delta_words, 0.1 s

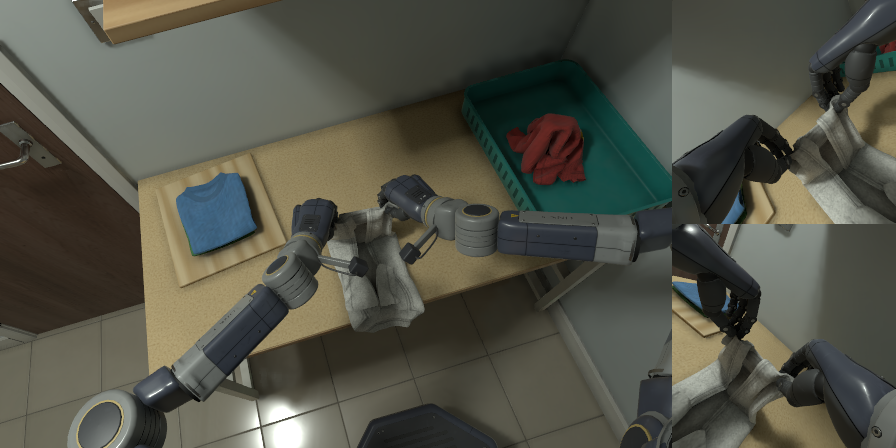R 43 749 418, -26 93 24, -54 -35 77, 0, tips 16 47 121, 18 60 126, 4 55 124, -13 52 121, -28 54 109. L -77 750 390, 10 93 35, -10 36 -93, 0, tips 15 -45 122, 21 -58 126, 4 -55 125, -13 -52 122, -28 -53 109. Base. Camera 1687, -8 88 46, 100 9 0

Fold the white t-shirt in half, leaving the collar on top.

R right 6 down 3 near 19 tipaway 2 tipleft 2 open 1t504525486i502478491m500493496r500500500l500500500 L right 5 down 3 near 20 tipaway 2 tipright 1t502488495i499512496m500503499r500500500l500500500
